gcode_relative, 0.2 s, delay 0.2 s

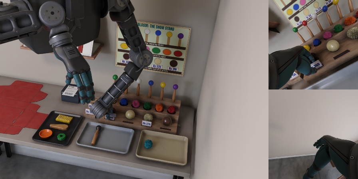R 422 -201 668, 0 0 -100, 100 0 0, 96, tips 15 -12 123, 21 106 124, 4 106 125, -13 107 122. L -33 301 56, -13 25 -96, 60 -75 -28, 15, tips 14 -38 125, 22 -68 126, 4 -67 126, -10 -40 66. Base. Camera 1091 -641 1170, -60 60 -53, 68 73 7

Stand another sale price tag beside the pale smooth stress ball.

T2 G91 G1 X-0.6 Y-4.5 Z22.7 A0.0 B0.0 C0.0 S14.2
